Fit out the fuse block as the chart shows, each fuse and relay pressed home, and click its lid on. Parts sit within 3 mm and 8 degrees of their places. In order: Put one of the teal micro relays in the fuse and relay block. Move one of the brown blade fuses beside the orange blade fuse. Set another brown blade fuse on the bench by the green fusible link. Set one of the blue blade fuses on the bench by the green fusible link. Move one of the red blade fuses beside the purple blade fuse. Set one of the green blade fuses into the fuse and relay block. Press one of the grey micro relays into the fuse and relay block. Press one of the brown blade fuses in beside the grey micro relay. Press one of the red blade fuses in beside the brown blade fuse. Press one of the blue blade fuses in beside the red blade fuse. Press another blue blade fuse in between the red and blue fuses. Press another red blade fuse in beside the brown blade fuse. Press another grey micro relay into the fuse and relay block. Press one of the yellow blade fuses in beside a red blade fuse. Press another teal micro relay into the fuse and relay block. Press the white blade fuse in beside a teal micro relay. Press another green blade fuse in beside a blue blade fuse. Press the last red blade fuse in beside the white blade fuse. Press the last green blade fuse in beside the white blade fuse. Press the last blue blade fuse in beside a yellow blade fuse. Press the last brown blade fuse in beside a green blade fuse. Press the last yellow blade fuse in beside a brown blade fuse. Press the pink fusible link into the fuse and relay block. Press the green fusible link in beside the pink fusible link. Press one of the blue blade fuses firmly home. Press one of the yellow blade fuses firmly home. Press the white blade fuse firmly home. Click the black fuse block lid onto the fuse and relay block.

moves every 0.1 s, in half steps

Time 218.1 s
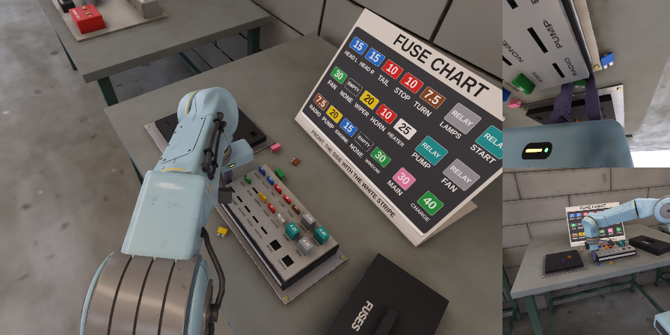C551 R486644351501600500411501454020e480580271

R468468566500484500500
R461484579500482500500
R463502577500484502500
R471520562500488502500
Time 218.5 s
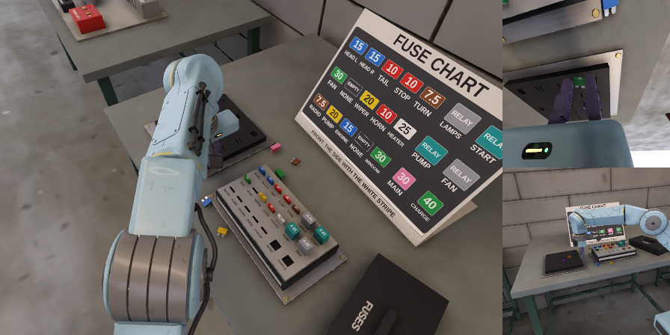C551 R480639364501600500417501444020e477593285

R486524532500494500500
R495516509
hold
hold
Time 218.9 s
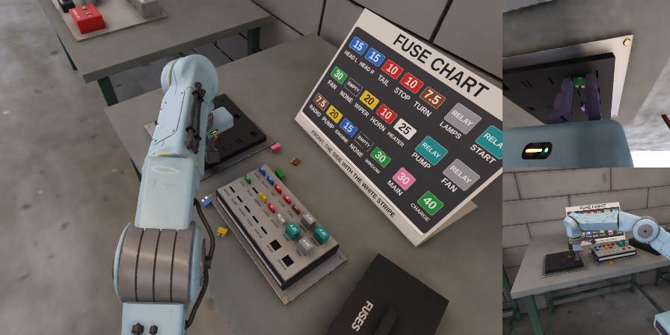C551 R477643371501600500419500441020e476598289

hold
hold
R500504500
R500508500
R502508500
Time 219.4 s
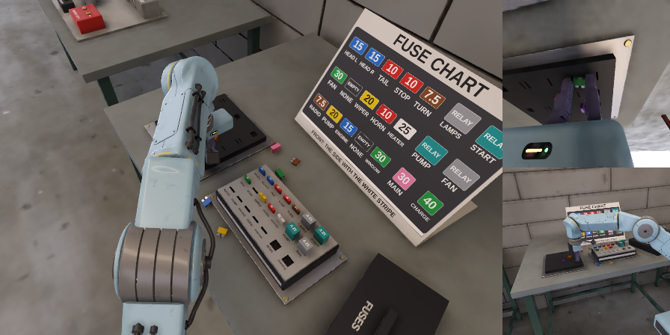C551 R477645371501600500419500441020e476598289

R502506500
R500506500
R500500500
hold
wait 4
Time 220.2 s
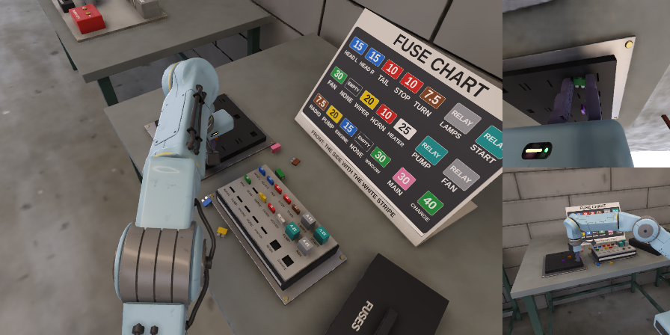C551 R477645370501600500419500441020e476598289

R498500500500500500510
R498500500500500500505
hold
hold
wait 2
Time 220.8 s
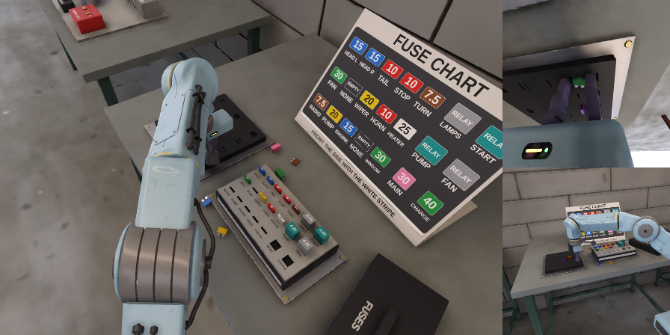C551 R477645370501600500419500441025e476598289

R500496498
R500490498
R500482500
R500476500
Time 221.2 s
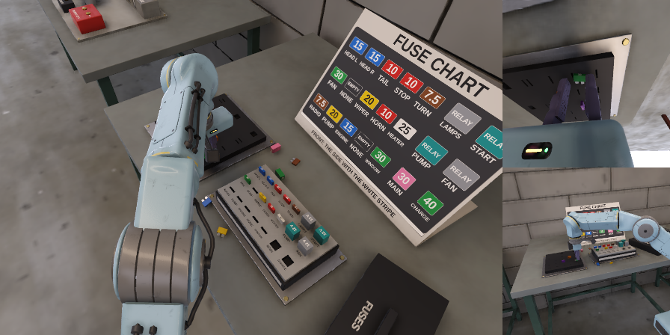C551 R477643370501600500419500441025e476598289

R498474500506510503500
R498474502517524506500
R500480502523534509500
R500488502528540511500
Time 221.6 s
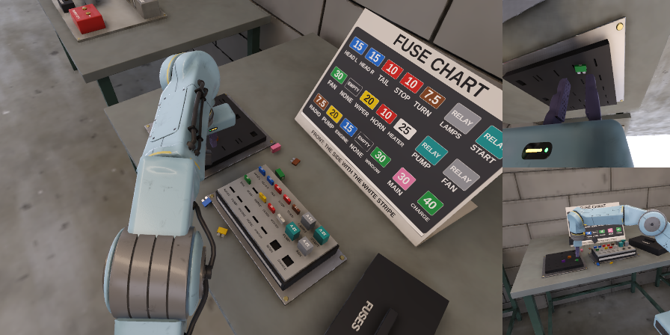C551 R477638371497599513409503458025e477592284

R498492502530542510500
R498494502530542510500
R500498502530542510500
R502500502527538509500
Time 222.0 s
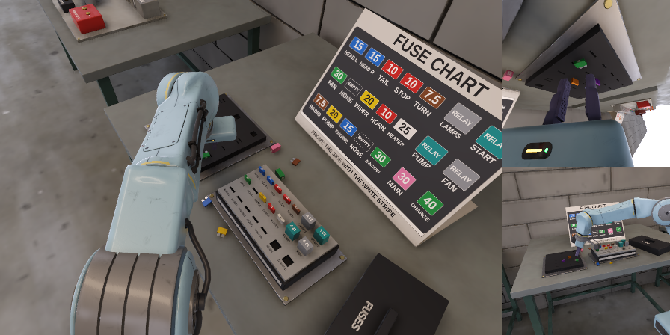C551 R476637371497593536401501489025e477581273

R500504500515522504500
R502510500504508501500
R500508502
hold
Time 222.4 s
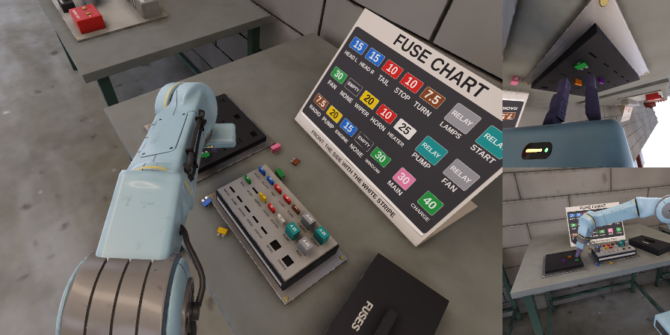C551 R477638371498592540400500496025e476579270

hold
hold
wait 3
R500508498502484500500
R498514498502468500500
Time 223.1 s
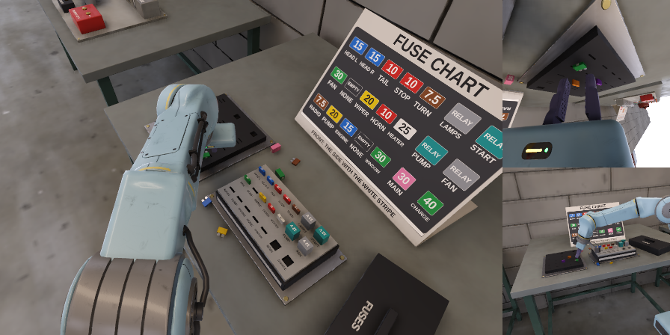C551 R477639371495591541401500488025e477579270

R500516500502462500500
R498516500502466502500
R500518498502478502500
R500518500500492500500
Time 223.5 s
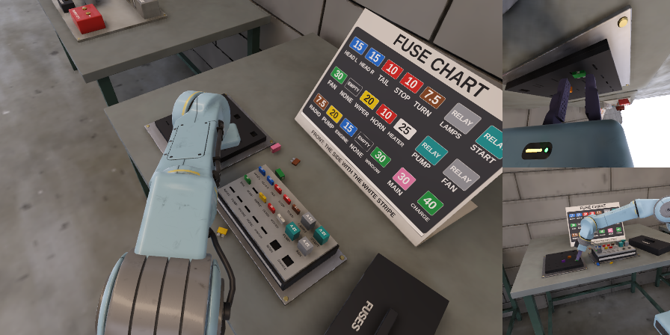C551 R476643371486591540405500467025e483580270

R498514500
R500510500500500500493
R502504500
R504502501
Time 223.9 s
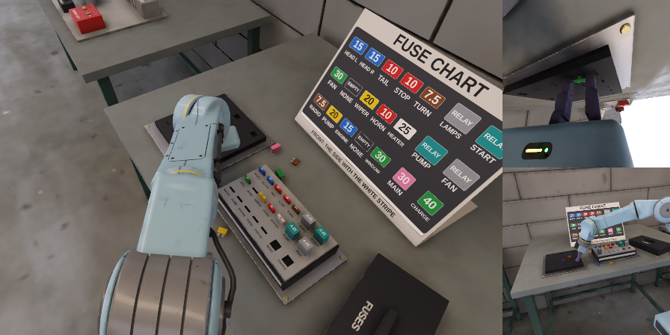C551 R476645371486591540406500467019e483581271

hold
hold
R500502500500502500491
R500502500500502500491
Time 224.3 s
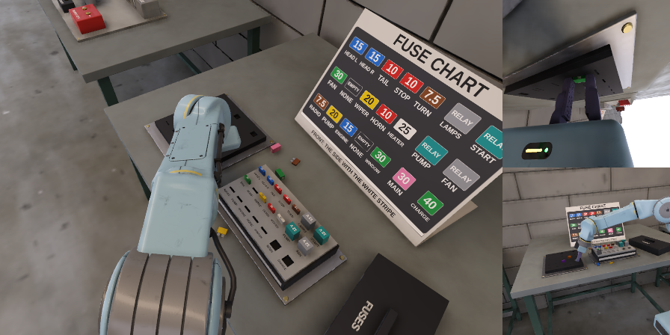C551 R477645371487591540405500468018e483581271

R500502500500500500491
hold
hold
hold
R500480498
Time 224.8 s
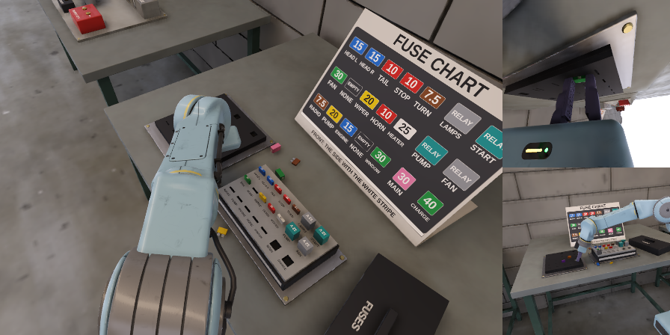C551 R477645371487591540405500468018e483581271

R503460494498496496500
R515454476491478475500
R527462456484462454500
R531466444481454444500
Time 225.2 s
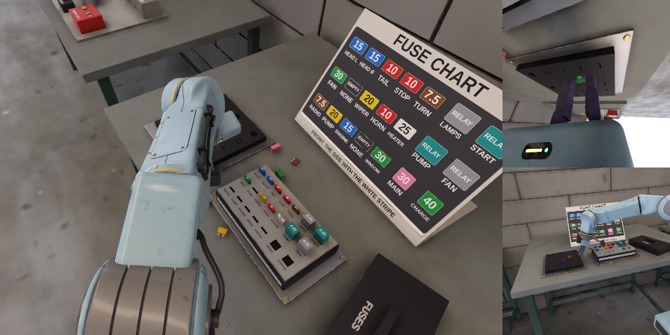C551 R480636366498594533413514453018e480578268

R537476439481452442500
R541486439479452442500
R541488439479454442500
R541490439480452440500
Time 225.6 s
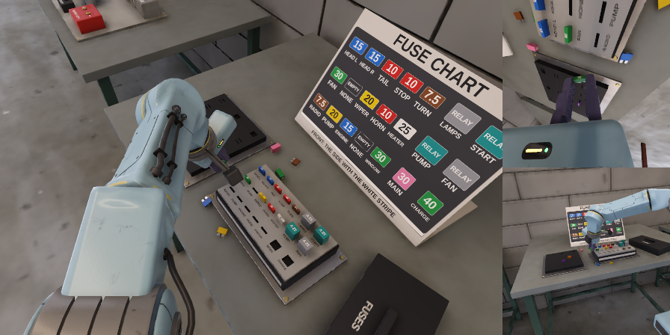C551 R490632351533592523452537421018e475572260

R541492437480452440500
R542494436481454442500
R542496436481454442500
R542496436479452442500
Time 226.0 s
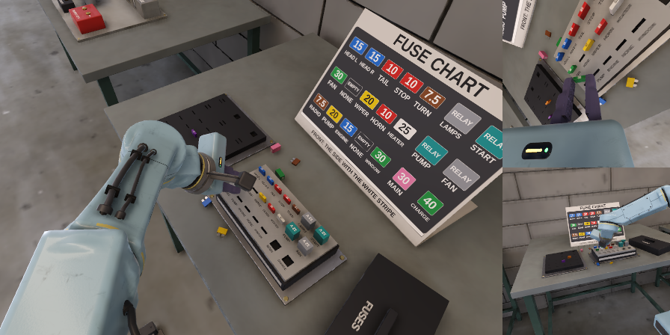C551 R498630339558577527494537407018e471566248

R541498439479452442500
R543500438481454442500
R541502441483454444500
R538508445484460452500
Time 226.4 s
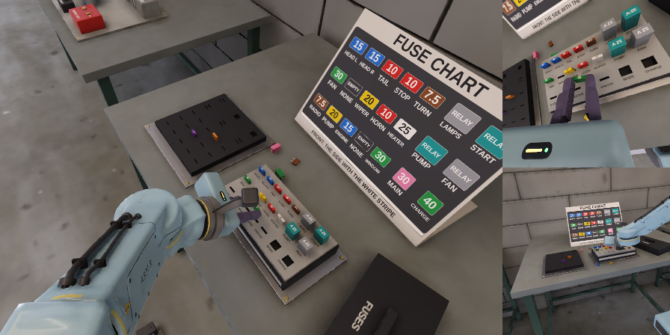C551 R508631324575550543544512411018e470561234

R531514454487468461500
R517516474493482479500
R505516491
R502510500500500498500
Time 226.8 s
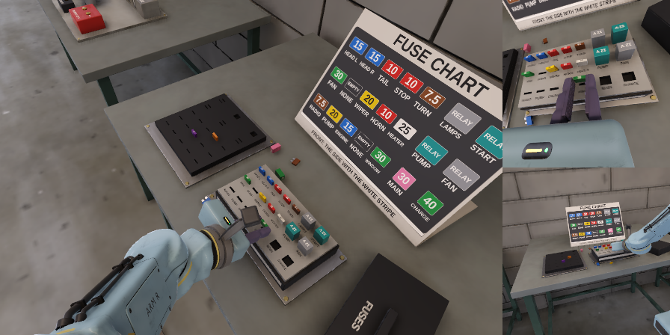C551 R511634319576542550555501416018e470560230

hold
R500500500
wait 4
R500504500498498502500
R500508500496498502500
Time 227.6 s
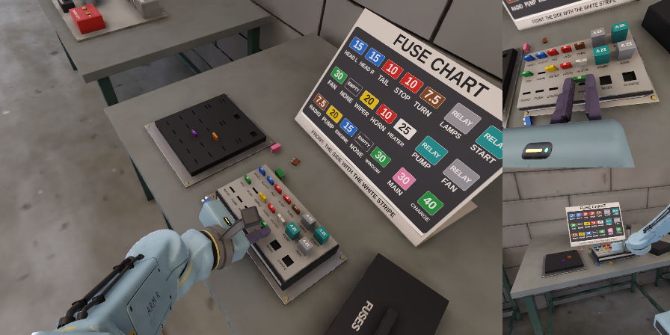C551 R511635319576542550555501416018e470560231

R500508500
R500508500
R500510500
R500516502
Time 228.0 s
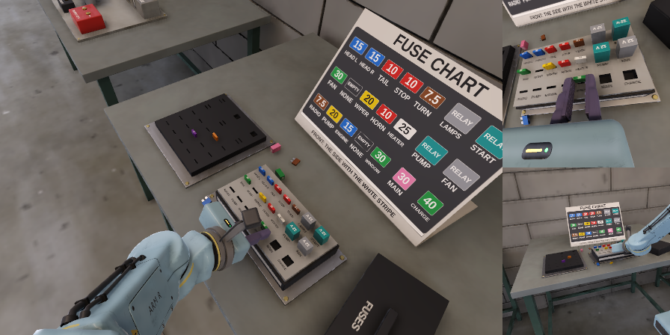C551 R511636319575543550555501417018e470560232

R500518502
R502522502
R502520502
hold
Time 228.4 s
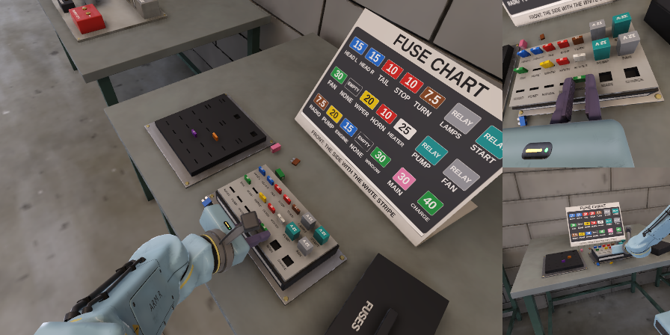C551 R511638319576541550555501416018e470561233

hold
R502508500498500502500
R502502498500500500510
R502502498500500500505
R502500498
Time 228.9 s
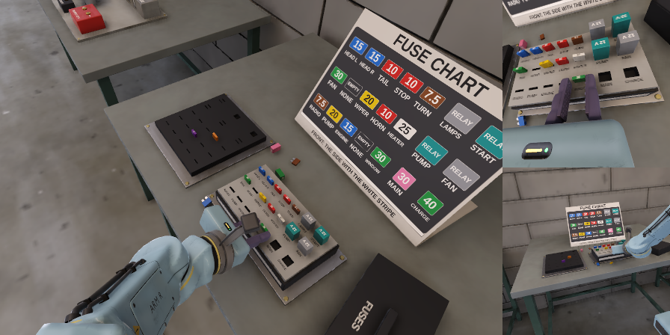C551 R511638319576541551555501417023e470561233

hold
hold
hold
R496494497
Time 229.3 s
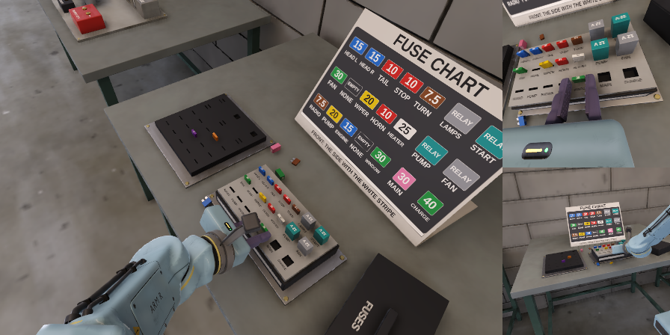C551 R511637319576541550555501416023e470561233

R489486493
R485472490
R485464492498502500500
R486466500496506502500
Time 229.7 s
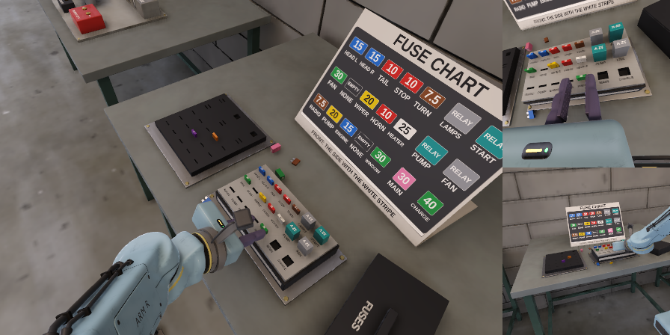C551 R509632317576542550555501416023e470560228

R481478512492510503500
R465484527483518510500
R446488539474524521500
R433496549468520534500
